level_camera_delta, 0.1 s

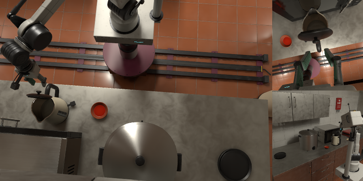R -469 1078 251, -3 97 -24, -99 0 14, 42. Base. Camera 1378, -1 98 20, 100 1 0

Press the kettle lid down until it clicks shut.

R495519459502499500501
